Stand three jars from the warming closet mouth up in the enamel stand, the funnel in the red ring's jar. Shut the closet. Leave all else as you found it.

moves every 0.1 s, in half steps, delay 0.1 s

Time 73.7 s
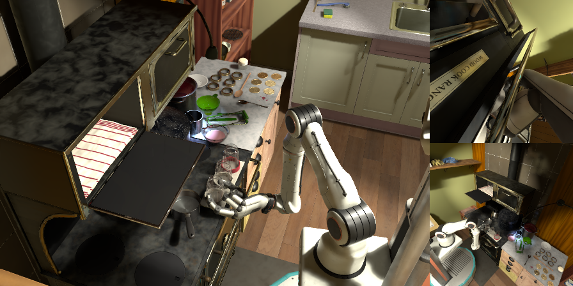C541 R498811541418467546451501413071t522520677i534612678m509613678r486558590l469557582e568724538

R523484487l500499501
R532472483r500499502l500499501
R538460477t500503500i500498500m500497500l501499501
R543442475505498502500t500509500i500492500m500491500
R542428477510498502500t500512500i500488500m500488500
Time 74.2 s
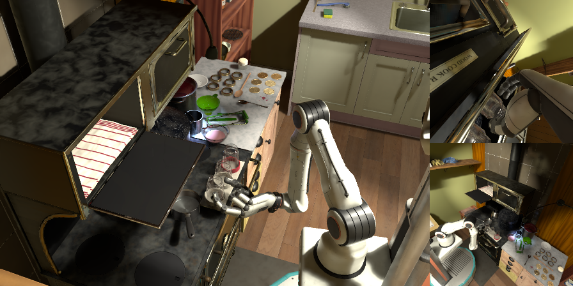C541 R505805537417468546451501413069t522521677i534612678m509612678r486557594l469556584e574717536

R530432488521494501500t500511500i500489500m500488500
R514446498532490502500t500510500i500489500m500488500
R503462507538490504500t500510500i500490500m500495500
R499470512538490501500t500509500i500496500m500494500
R498476514538490500500t500504500i500497500
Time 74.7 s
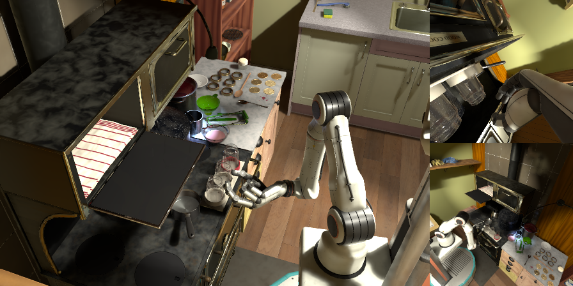C541 R512788533415458533456520412035t522537677i534594678m509594678r486557594l470556584e585701526

R498478514538490500500t500502499m500498499
R500480513536492500500t500510497i499493499m500495498r500501497l500500498
R501482515536492500500t500502500i499500500m500499500r500501500l500500501
R499486516537492498500t500506498i499498499m500496499r500500498l500500499
R498486519537492498500t499495502i501502501m500502501r500500501l500500501
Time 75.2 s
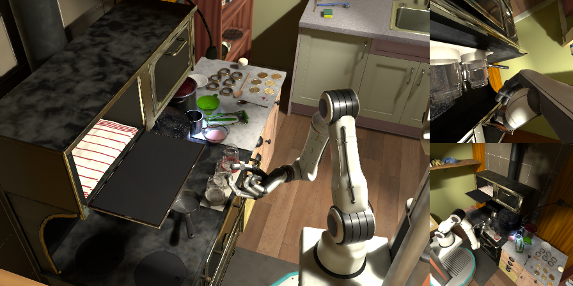C541 R513781536413451509464550421019t522548675i533588677m509588677r486557592l470556584e588695520

R500488518537492498500
R501488520536492496500t500495501
R502488521534492497500
R502490521537492498500
R502492523537492498500
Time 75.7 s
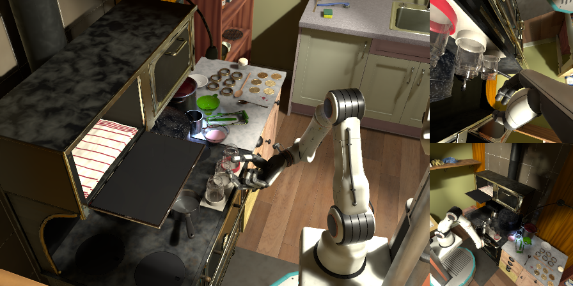C541 R513777540413454484471575441025t521543676i534590678m509590678r486557593l469556584e590690514

R503490525536492496500
R502490528536494496500
R502492528536494496500
R502494528536492496500
R501492530536492496500
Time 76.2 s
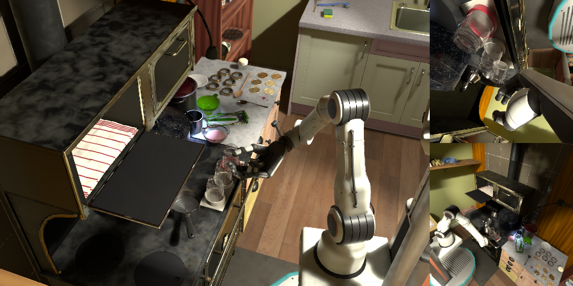C541 R515775546414466463477592469026t522543676i534590678m509590678r486557593l469556584e591687509

R502492532536492496500
R503492534536492496500
R502492537536492496500
R502492537536494496500
R503492539536494496500
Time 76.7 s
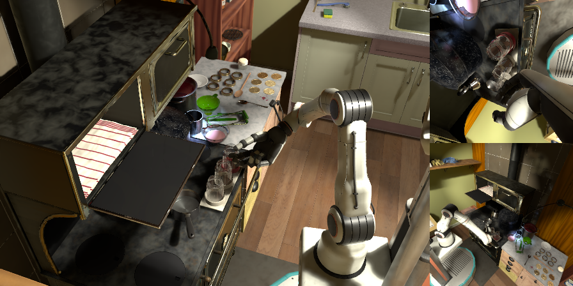C541 R517773555417485446482598501026t522543676i534590678m509590678r486557593l469556584e592686506

R502492541536492496500
R502492541536490496500
R501492544536492496500
R501492544536492496500
R500492547536492496500
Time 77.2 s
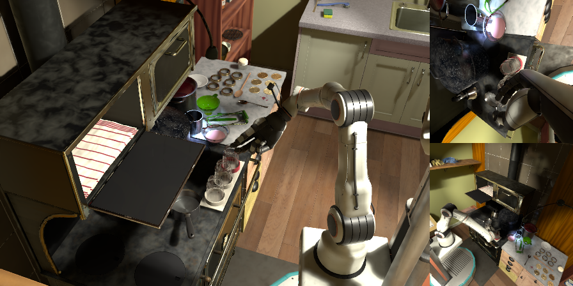C541 R518771566422508438483593533026t522543676i534590678m509590678r486557593l469556584e592685504

R499492549536490496500
R499494549536490496500
R498494550536490496500
R498496550534490497500
R494498552536490496500
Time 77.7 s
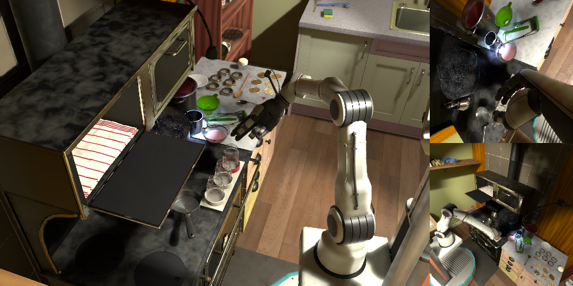C541 R519770580430533437481577561026t522543676i534590678m509590678r486557593l469556584e591685505

R492498553537490498500
R490498554535490499500
R491502555534488497500
R489506556536488496500
R486508558536488496500
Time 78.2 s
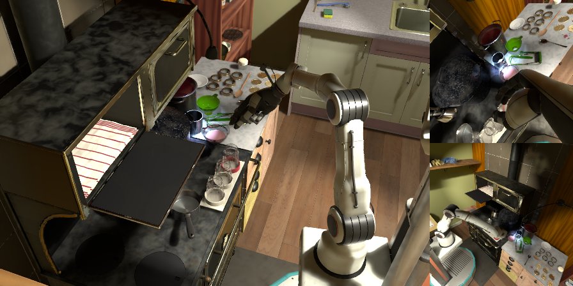C541 R518770595438555443474553580026t522543676i534590678m509590678r486557593l469556584e589687508

R483510557534488497500
R482512560534486497500
R482516560536486496500
R480518561536486496500
R478520560536486496500
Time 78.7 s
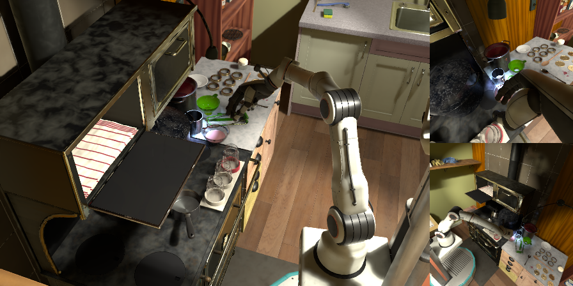C541 R515773613448574457463526589026t522543676i534590678m509590678r486557593l469556584e587692515

R476522561534488497500
R477524562536488496500
R477524562536488496500
R475526563535488494500
R475526563535488494500
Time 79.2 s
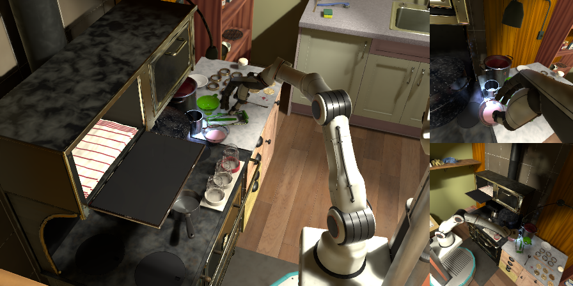C541 R510779631457587477450499587026t522543676i534590678m509590678r486557593l469556584e583699524

R477524562537488493500
R479524563537490493500
R480522565537492493500
R481520567537492493500
R483518566536492492500
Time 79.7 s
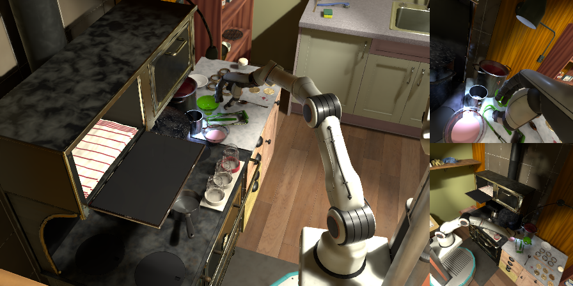C541 R505785651466594502440476576026t522543676i534590678m509590678r486557593l469556584e579709532

R483520566536494492500
R480536559528498493500
R478554546518500496500
R481554529511500499500
R487540515
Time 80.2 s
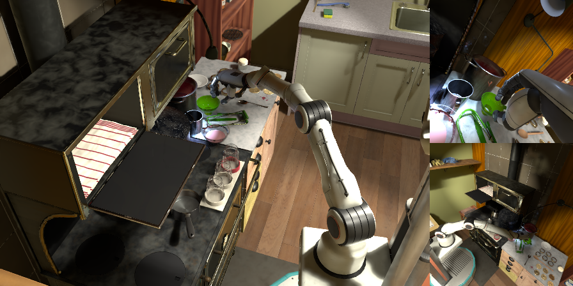C541 R501793668472593525433462564026t522543676i534590678m509590678r486557593l469556584e575721539

R491522504
hold
R496500500500500500500
hold
hold
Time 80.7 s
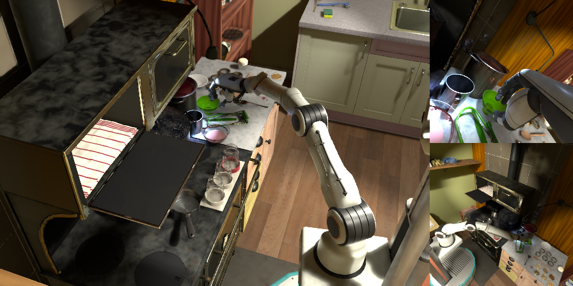C541 R499798670472592527434461564026t522543676i534590678m509590678r486557593l469556584e574725541

R497516504
R495530507
R493540508
R492540506
R492536506
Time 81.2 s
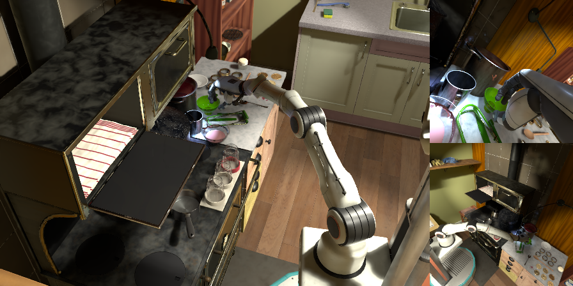C541 R499803671472592527433461564026t522543676i534590678m509590678r486557593l469556584e573729543

R493532503
R495518503
hold
R497500499
Rt500502500i500496500m500497500
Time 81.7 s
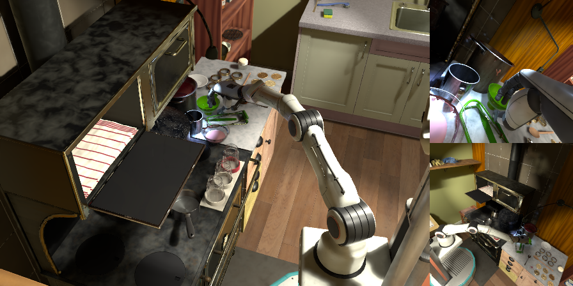C541 R498809673472592527433461564026t522543676i534590678m509590678r486557593l469556584e572734544

Rt500504500i500494500m500495500
Rt500504500i500494500m500495500
Rt500504500i500494499m500495500
Rt500503500i500494499m500495500
Rt500503500i500495500m500495500
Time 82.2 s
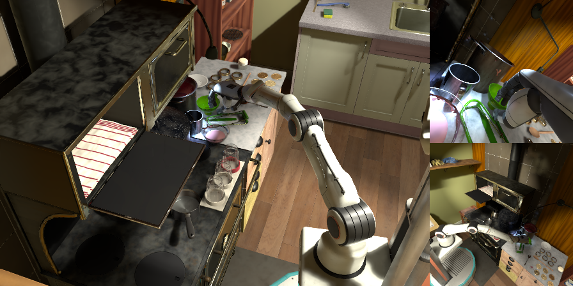C541 R498810672472592527433461564015t522547676i534583678m509584678r486557593l469556584e572734544

Rt499503500i499496500m500495500
Rt499504500i499495500m500495500
Rt500504500i500495500m500495500
Rt500504500m500495500
Rt500502499i500499499m500499499
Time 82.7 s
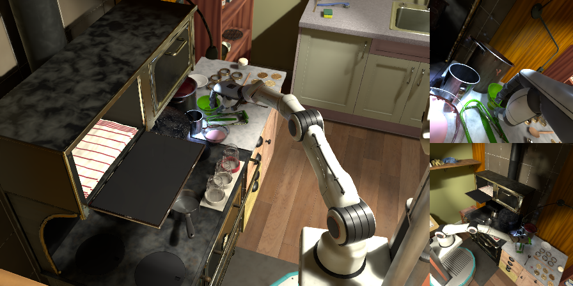C541 R498809672472592527433461564003t521552677i534575678m509577678r486557593l469556584e572734544

Rt501508497i499498498m499497497r500500497l501500498
Rt502514495i498495497m499495496r500500496l501501496
Rt502514496i498494498m499494497r500500496
Rr500500496l501501496
Rr500500496l501501497
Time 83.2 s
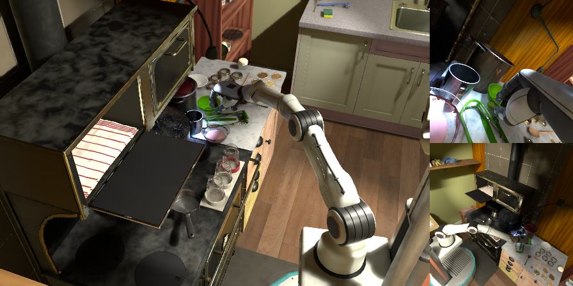C541 R498810672472592527433461564000t521554676i533575677m509576677r486557590l470556581e572734544

Rt501512496r500501496l501501497
Rr500501496l500501497
hold
R497498499r499501496l500501497
R501484497
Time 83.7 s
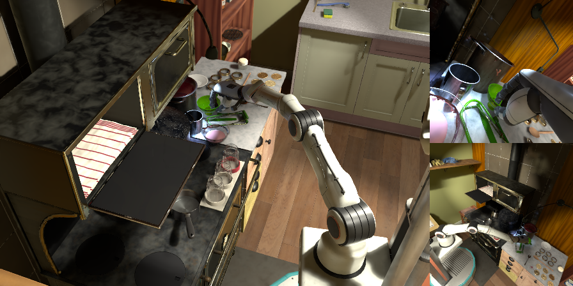C541 R498809672472592527433461564000t521554676i533575678m509576677r486558584l470558576e572734544

R504468494r500501497l500501497
R509450491r500502498
R513444485497502499500
R523438473490510498500
R535442461483516497500
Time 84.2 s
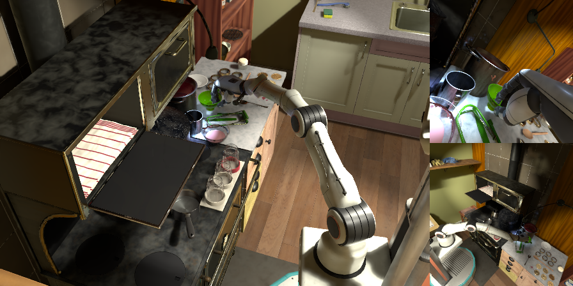C541 R500799670472592527434461564000t521554676i533575678m509576677r486560580l469559572e574726541

R542450449478522495500
R544462439475526494500
R537470429475528494500
R531474423477528493500
R524476413478528491500
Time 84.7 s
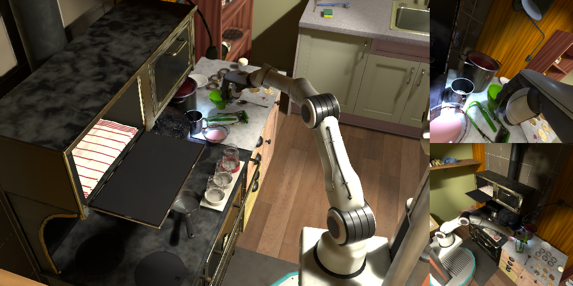C541 R511787655477596514450476583000t521554676i533575678m509576677r486560580l469559572e577705528

R517476403480530490500
R509476398486528489500
R499478396489522487500
R491478393495518485500
R487478395499514485500
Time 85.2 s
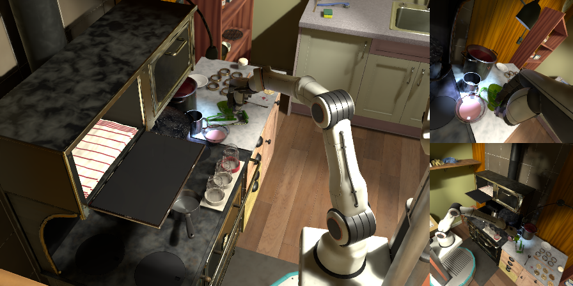C541 R516780629485599505472491596000t521554676i533575678m509576677r486560580l469559572e580688506

R484476394506510484500
R486474393511508486500
R490472392516504488500
R494474392521498492500
R499478392525494497500
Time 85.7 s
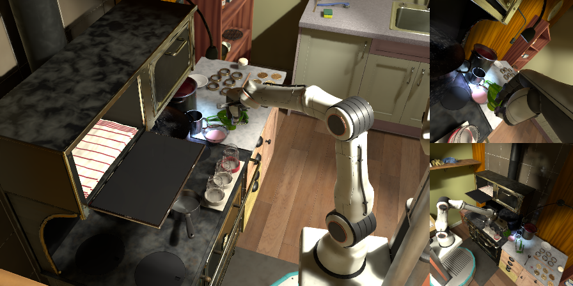C541 R515772601497599516481484597000t521554676i533575678m509576677r486560580l469559572e585678483

R502488394525492501500
R505508404520490506500
R507528419515488508500
R503540452508492507500
R498542481
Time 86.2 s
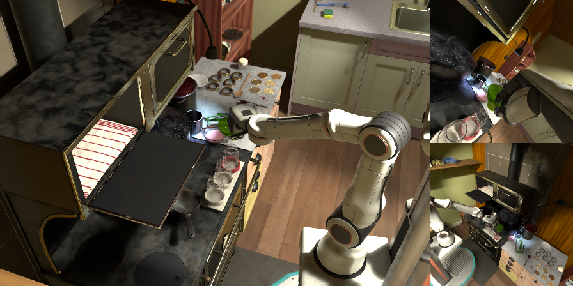C541 R516769575491592538476461589000t521554676i533575678m509576677r486560580l469559572e602676462

R496530497497498499500
hold
hold
hold
R496514502498500501500
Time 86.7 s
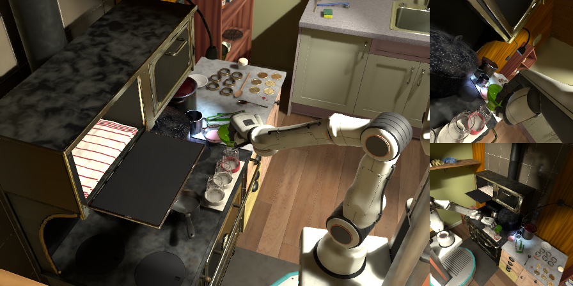C541 R516775573489592538474460588000t521554676i533575678m509576677r486560580l469559572e601676463

R496526500497500504500t500511496i499493497r499501499
R496532500499500503500
R497530499501500502500
R497528499
R498528501
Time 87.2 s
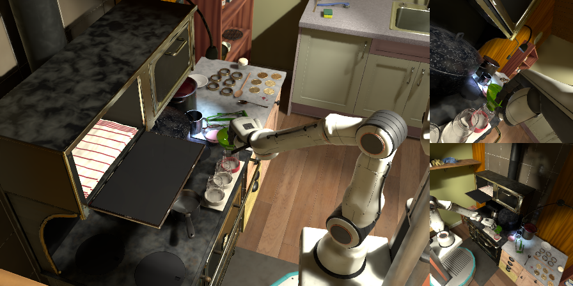C541 R516780573487592537475461589000t521554676i534573677m509576677r485561579l469559572e599676465

R498528501
R497524499t501510497i499496498m500496498
R497514499t500504499i500499500m500499500
Rt500500499i500501500m500501500
R498504501t500500499i500501500m500502500
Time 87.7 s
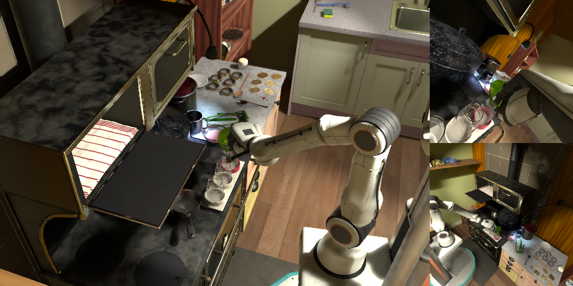C541 R516786573487592538475460588001t521552676i534574677m509575677r485561579l469559572e596676468

Rt500499500i500502500m500503500
Rt500499500i500503500m500503500
Rt500495500i500508500m500508500r500499502l500499502
Rt500494501i500510501m500508501
Ri500508501m500507501r500498508l501497507
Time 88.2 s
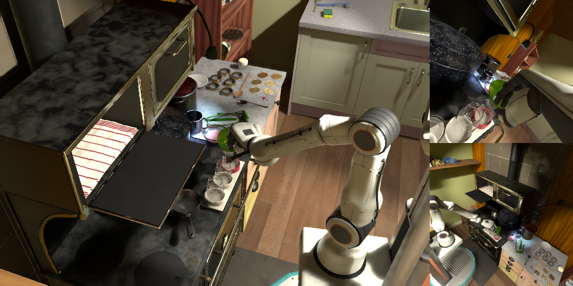C541 R516786573487592537475461588009t521549676i534578677m509580677r485560580l469559573e595676468

Rt501499501r500498506l501499504
Rt501502500i500502500r500499504l501498507
Rr500500503l501499506
Rt500501500r500500503
Rr500500503
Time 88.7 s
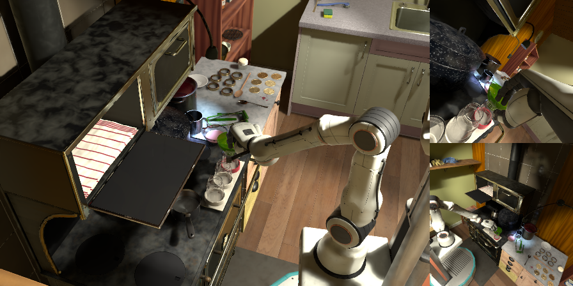C541 R516786573487592537475461588019t521546677i534587678m509587678r486558588l469556582e596676468

Rr500500503l501500501
R497500499r500500503
R498486496
R499470494r500499502
R499454489
